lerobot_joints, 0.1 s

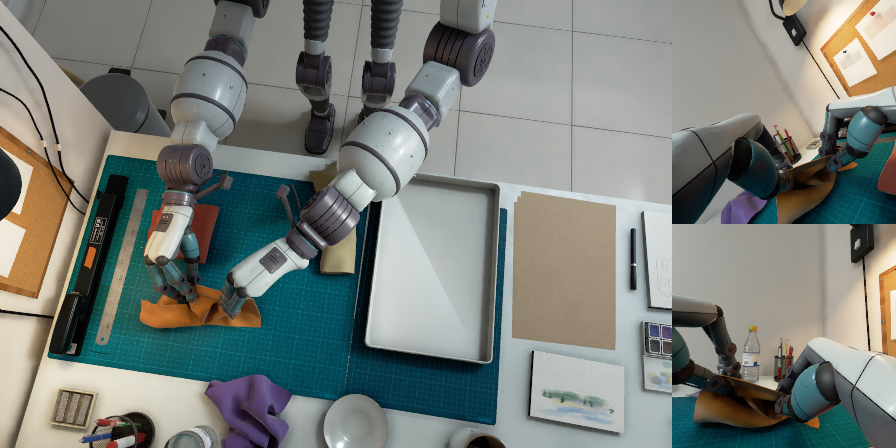R joints 22 3 4 88 22 -14 13, 806 -224 57, 70 33 -63, 71 -41 57, 0, tips 20 47 154, 30 63 155, 5 60 154. L joints 40 6 -32 78 -138 22 161, 819 -127 91, 47 -44 -77, -65 42 -63, 0, tips 21 -47 154, 30 -64 155, 6 -60 154. Torso joints 529. Base. Camera 924 78 1038, -29 -3 -96, -14 99 1
{"right_j1.pos": 22.0, "right_j2.pos": 2.7, "right_j3.pos": 3.7, "right_j4.pos": 87.9, "right_j5.pos": 21.5, "right_j6.pos": -14.3, "right_j7.pos": 12.6, "right_grip.pos": 0, "right_thumb_x.pos": 20.3, "right_thumb_y.pos": 47.2, "right_thumb_z.pos": 154.1, "right_index_x.pos": 30.4, "right_index_y.pos": 62.8, "right_index_z.pos": 155.0, "right_middle_x.pos": 5.2, "right_middle_y.pos": 60.2, "right_middle_z.pos": 154.3, "left_j1.pos": 40.4, "left_j2.pos": 6.5, "left_j3.pos": -32.1, "left_j4.pos": 78.4, "left_j5.pos": -138.5, "left_j6.pos": 21.7, "left_j7.pos": 161.1, "left_grip.pos": 0, "left_thumb_x.pos": 21.0, "left_thumb_y.pos": -46.8, "left_thumb_z.pos": 153.9, "left_index_x.pos": 29.9, "left_index_y.pos": -64.4, "left_index_z.pos": 155.4, "left_middle_x.pos": 5.7, "left_middle_y.pos": -60.1, "left_middle_z.pos": 154.5, "t1.pos": 528.7, "forward.pos": 0.0, "left.pos": 0.0, "turn_left.pos": 0.0}

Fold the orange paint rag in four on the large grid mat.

{"right_j1.pos": 22.0, "right_j2.pos": 2.8, "right_j3.pos": 3.8, "right_j4.pos": 87.9, "right_j5.pos": 21.6, "right_j6.pos": -14.3, "right_j7.pos": 12.5, "right_grip.pos": 0, "right_thumb_x.pos": 22.6, "right_thumb_y.pos": 65.8, "right_thumb_z.pos": 147.8, "right_index_x.pos": 29.2, "right_index_y.pos": 51.0, "right_index_z.pos": 150.6, "right_middle_x.pos": 5.8, "right_middle_y.pos": 56.2, "right_middle_z.pos": 152.4, "left_j1.pos": 36.5, "left_j2.pos": 1.8, "left_j3.pos": -25.4, "left_j4.pos": 80.5, "left_j5.pos": -147.5, "left_j6.pos": 23.7, "left_j7.pos": 161.1, "left_grip.pos": 0, "left_thumb_x.pos": 21.2, "left_thumb_y.pos": -53.1, "left_thumb_z.pos": 152.2, "left_index_x.pos": 29.4, "left_index_y.pos": -59.0, "left_index_z.pos": 154.0, "left_middle_x.pos": 5.9, "left_middle_y.pos": -59.7, "left_middle_z.pos": 153.6, "t1.pos": 528.9, "forward.pos": 0.1, "left.pos": 0.2, "turn_left.pos": 0.0}
